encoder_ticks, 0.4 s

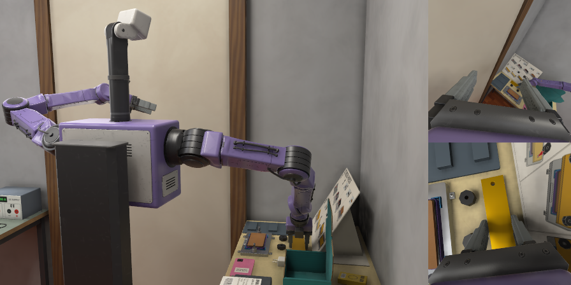R joints 57 80 87 88 75 32 -6, 498 -489 819, 44 8 -90, 17 -99 0, 50. L joints 146 69 53 115 132 35 -26, 533 150 1332, 54 -78 -32, -77 -61 20, 94. Torso joints 834. Base. Camera -1095 -721 1446, 93 34 -14, 34 -94 -1
2697,2955,3032,3055,2901,2413,1978,50,3713,2836,2648,3357,3550,2445,1751,94,834,0,0,2048

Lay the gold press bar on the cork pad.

2753,3020,3049,3158,2839,2502,2006,41,3715,2839,2648,3358,3549,2446,1750,94,834,0,0,2048
